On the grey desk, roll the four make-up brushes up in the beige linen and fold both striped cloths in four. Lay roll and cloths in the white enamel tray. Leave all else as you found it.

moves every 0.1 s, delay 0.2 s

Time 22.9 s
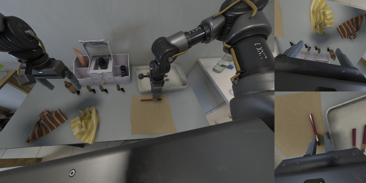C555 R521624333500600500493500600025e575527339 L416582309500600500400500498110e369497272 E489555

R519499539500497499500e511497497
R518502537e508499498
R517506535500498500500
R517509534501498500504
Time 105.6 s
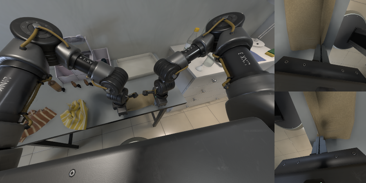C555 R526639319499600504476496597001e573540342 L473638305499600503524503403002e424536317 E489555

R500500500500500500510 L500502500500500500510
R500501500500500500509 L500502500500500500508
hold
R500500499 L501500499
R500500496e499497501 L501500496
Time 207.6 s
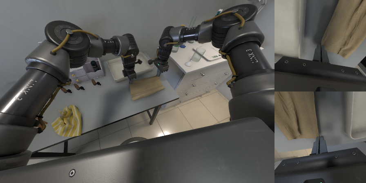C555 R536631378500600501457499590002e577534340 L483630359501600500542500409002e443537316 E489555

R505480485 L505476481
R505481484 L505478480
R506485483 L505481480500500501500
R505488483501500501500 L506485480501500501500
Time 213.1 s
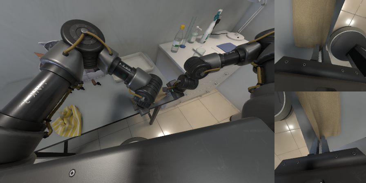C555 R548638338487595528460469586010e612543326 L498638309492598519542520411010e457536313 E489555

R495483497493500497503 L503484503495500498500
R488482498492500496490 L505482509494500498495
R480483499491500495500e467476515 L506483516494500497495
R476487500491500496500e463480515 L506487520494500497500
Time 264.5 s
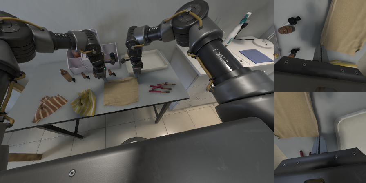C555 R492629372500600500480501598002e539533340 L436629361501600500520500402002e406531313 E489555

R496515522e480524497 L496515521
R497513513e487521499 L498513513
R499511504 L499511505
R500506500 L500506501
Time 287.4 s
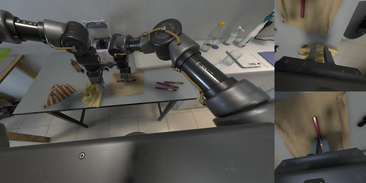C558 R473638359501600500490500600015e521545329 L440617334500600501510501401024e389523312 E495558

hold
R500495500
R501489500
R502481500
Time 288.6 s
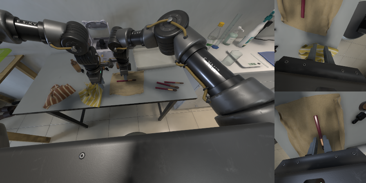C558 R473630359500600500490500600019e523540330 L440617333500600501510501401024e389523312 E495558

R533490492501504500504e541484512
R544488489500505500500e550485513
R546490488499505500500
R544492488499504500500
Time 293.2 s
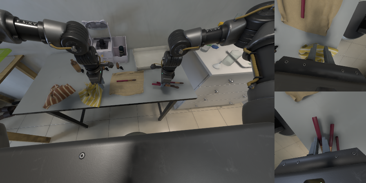C558 R535627342500600500511500599013e591534331 L440617333500600501510501401024e389523312 E495558

R447495509500496500500
R449496509500496501500
R450500509500495501500
R451502509501495500500
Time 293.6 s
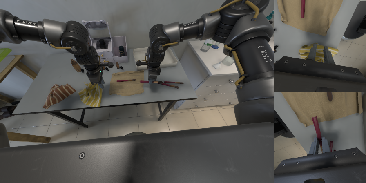C558 R514624346501600499505500600013e571531335 L440617333500600501510501401024e389523312 E495558

R449505509501495500500
R448508509501496500500e446506496
R450510509500496500500e447507493
R455510508501496501500
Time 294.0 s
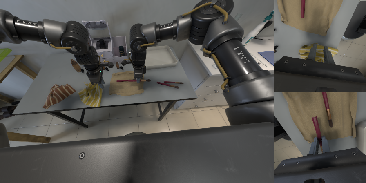C558 R493625349500600500498500600013e551533336 L440617333500600501510501401024e389523312 E495558

R466511506501495501500
R475511505500495500500
R486512503500497500500
R493512501
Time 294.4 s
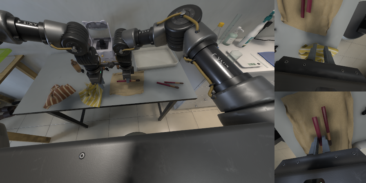C558 R477630352500600500492500600013e532537332 L440618333500600501510501401024e390523312 E495558

R497513499
R498514499
R499511500
R499508500500500500509
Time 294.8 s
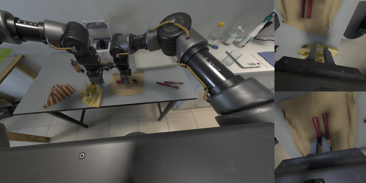C558 R474636352500600500490500600013e526541331 L440618333500600501510501401024e389523312 E495558

hold
R500501500500500500510
R500499500500500500506
R500499500
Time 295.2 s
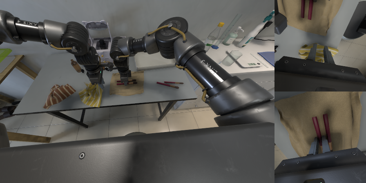C558 R473639352500600500490500600019e525544331 L440618333500600501510501401024e389523312 E495558

R500495500
R501490500
R502482500
R503478500
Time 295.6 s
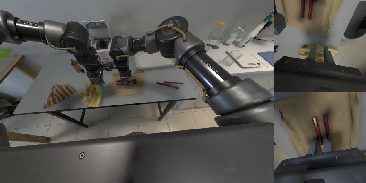C558 R473637352500600500490500599019e525544331 L440618333500600501510501401024e389523312 E495558

R502483500
hold
hold
hold
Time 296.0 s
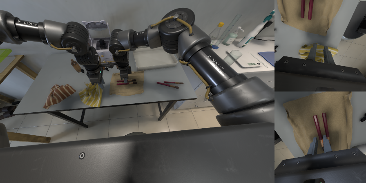C558 R474630353500600500490500600019e527539331 L440618334500600501510501401024e389523312 E495558

hold
R517495500500501500500
R535491501500502500500e535487509
R546489502500503500500
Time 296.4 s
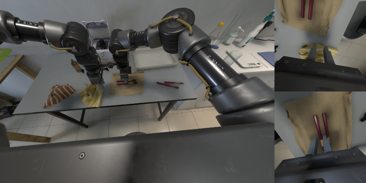C558 R474631352500600500490500599019e527539331 L440618333500600501510501401024e389523312 E495558

R545491501500503500500
R543492501
R543494501500502500500
R544495501500503500500
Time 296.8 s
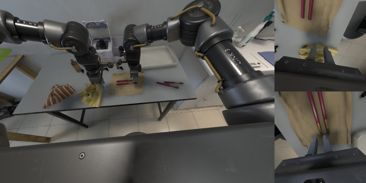C558 R491626353500600500494500600019e543534335 L440617333500600501510501401024e389523312 E495558

R545496501500503500506
R545497502500502500500
R545499501499502500500e540495496
R546501501499503499500e541494494
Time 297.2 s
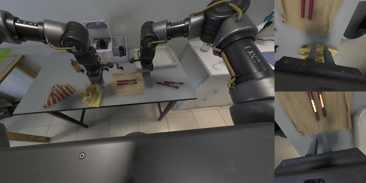C558 R509624354500600501497499600019e561532336 L440618333500600501510501401024e389523312 E495558

R549502501500503499500
R554504502500502500500
R557505502500502500500
R557507502500503500500
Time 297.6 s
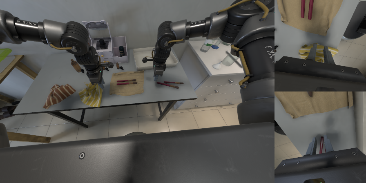C558 R529625354500600500501500600025e578531334 L440618333500600501510501401024e389523312 E495558

R554508501500503500500
R548509501500502500500e535504485
R542510501500502499500e528504487
R531510501500503499500e518503491
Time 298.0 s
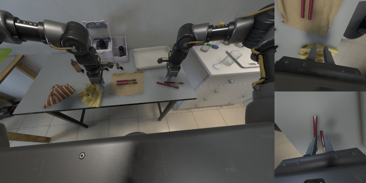C558 R551628355500600500504500600025e597533328 L440618333500600501510501401024e389523312 E495558

R520510500e513506494
R509510501500501500500e506508498
R503512500e500508501
R500513500
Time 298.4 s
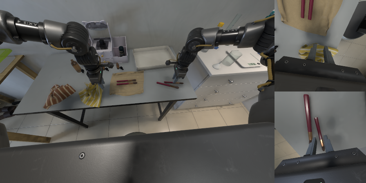C558 R562632356500600500507500600025e606535324 L440618333500600501510501401024e389523312 E495558

R500512500
R500510500
R500507500
R500504500
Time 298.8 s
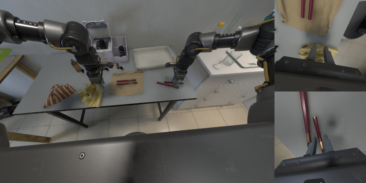C558 R563637356500600500507500600025e606538324 L440618333500600501510501401024e389523312 E495558

hold
hold
R500499500500501500490
hold
R500500500500500500500
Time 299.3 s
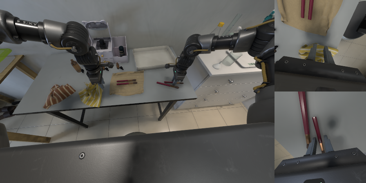C558 R563639356500600500507500600025e606539325 L440618333500600501510501401024e389523312 E495558

hold
hold
R500499500500500500493
hold
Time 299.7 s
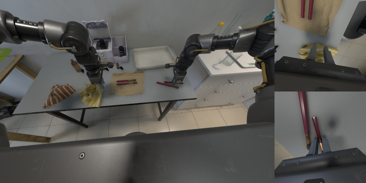C558 R563639356500600500508500600015e606539325 L440618333500600501510501401024e389523312 E495558

hold
R500500499
R500500499500500500496
R500500500500500500504
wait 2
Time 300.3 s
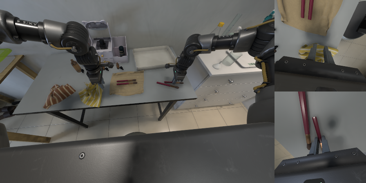C558 R563639356500600500508500600011e606539325 L440618333500600501510501401024e389523312 E495558

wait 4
R499492500
R499484499
R498480499
R497483499
R491486500500499500500
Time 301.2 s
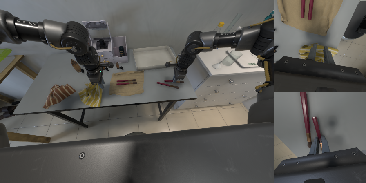C558 R563635356500600500508500600011e606537324 L440618333500600501510501401024e389523312 E495558

R484489499500498500500
R474490497500498500500
R465490496500497500500e475491511
R455491495500497500500
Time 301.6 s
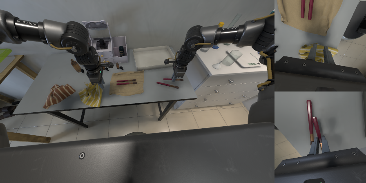C558 R558629355500600500506500600011e605534325 L440618333500600501510501401024e389523312 E495558

R449492495500497500500
R446494493
R446495494500498500500
R448496494500497501500e456497511
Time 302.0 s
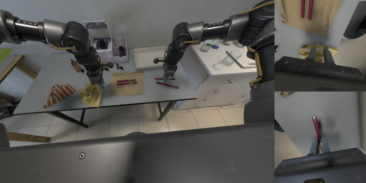C558 R540626353500600500502500600011e592531330 L440617333500600501510501401024e389523312 E495558

R450497495500497501500
R451500495
R451502494500498500500
R449504494500497500500
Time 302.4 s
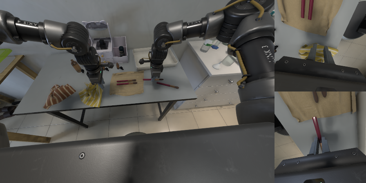C558 R519625351500600500499500600011e574531334 L440618334500600501510501401024e389523312 E495558

R447505494500497500500
R447506494500498500500e449504498
R449507494500498501500
R453508495501497501500
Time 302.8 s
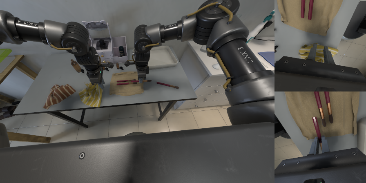C558 R498626348500600500496500600011e555533336 L440618333500600501510501401024e389523312 E495558

R460509496501497500500
R470509497500497500500
R479509498
R488511499
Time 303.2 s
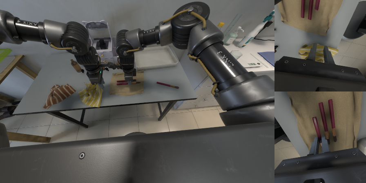C558 R480630346500600500492500600011e536536334 L440618333500600501510501401024e389523312 E495558

R494512499
R497513500
R497513499
R498511500501499500500
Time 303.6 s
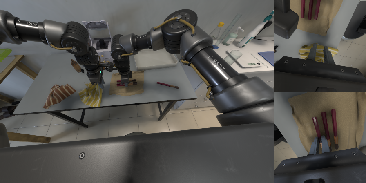C558 R475634346500600500491500600011e530540332 L440618333500600501510501401024e389523312 E495558

R499508500501499500510
R500504500500500500500
R500502499500500500508
R500500500500500500500
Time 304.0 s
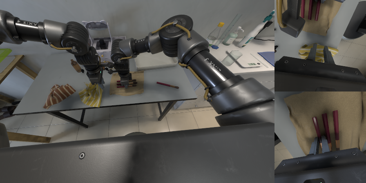C558 R474638346500600500490500599013e528543332 L440618333500600501510501401024e389523312 E495558

R500499500
R501494500
R501489500
R502482500
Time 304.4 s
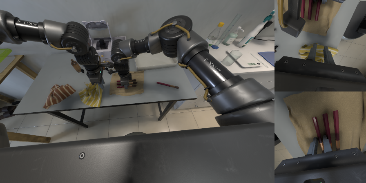C558 R474638346500600500490500599019e528544332 L440618333500600501510501401024e389523312 E495558

R502479500
R502484500
R501493500
hold
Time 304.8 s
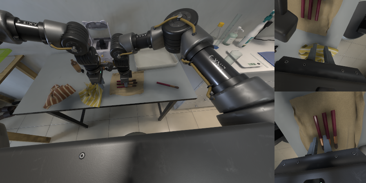C558 R475631346500600500490500599019e530539332 L440618334500600501510501401024e389523312 E495558

R500500500
hold
R510497500500502500500e509494502
R527492502500504500500
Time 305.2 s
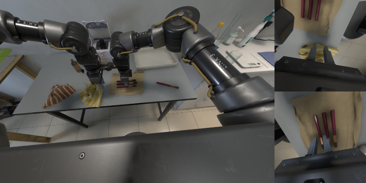C558 R475630346500600500490500599019e530538332 L440618333500600501510501401024e389523312 E495558

R541489502500506500504
R546489502500507500500
R546491502500508500500
R544493502500507500500
